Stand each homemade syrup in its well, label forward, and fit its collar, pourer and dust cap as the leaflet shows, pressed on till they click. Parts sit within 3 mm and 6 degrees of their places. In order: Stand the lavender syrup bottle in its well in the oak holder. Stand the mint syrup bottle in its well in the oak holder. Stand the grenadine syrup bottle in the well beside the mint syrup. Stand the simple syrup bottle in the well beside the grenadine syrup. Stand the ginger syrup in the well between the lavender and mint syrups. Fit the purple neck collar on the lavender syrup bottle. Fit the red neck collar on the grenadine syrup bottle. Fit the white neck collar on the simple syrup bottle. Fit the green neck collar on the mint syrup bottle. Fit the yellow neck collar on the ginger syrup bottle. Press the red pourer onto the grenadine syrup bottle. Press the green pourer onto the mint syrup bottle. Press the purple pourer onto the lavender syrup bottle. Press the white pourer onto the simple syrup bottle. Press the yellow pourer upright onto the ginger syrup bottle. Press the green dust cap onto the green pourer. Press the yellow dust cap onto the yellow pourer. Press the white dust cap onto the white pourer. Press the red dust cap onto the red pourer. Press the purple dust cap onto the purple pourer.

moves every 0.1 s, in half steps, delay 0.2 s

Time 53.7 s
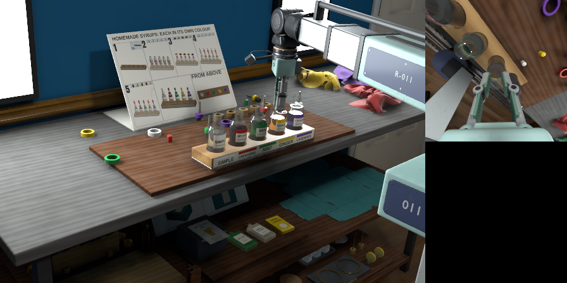C522 R551608591500600500497500600025e561552568

hold
hold
R500490500
R500476500500502500500
R495452503500510500500
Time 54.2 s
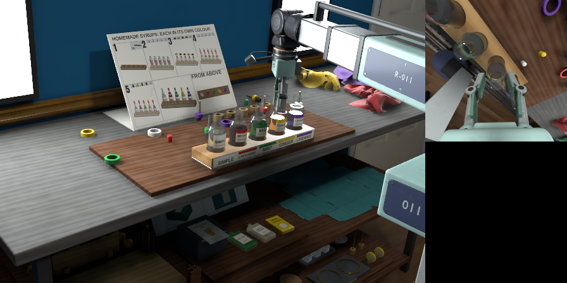C522 R551609591500600500497500600045e561553568

R486430512500522500500
R467436531500536500509
R444466555500544500500
R424514576500552500500
R410554588500558500500
